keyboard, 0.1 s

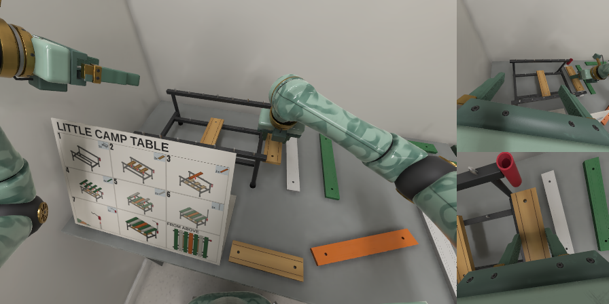R 142 418 393, 7 93 35, 97 1 -23, 49. L -227 182 350, 42 57 70, 86 1 -52, 110. Base. Camera 539, 0 78 63, 100 0 0

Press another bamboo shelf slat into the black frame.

R> a21 r3 w5 x10
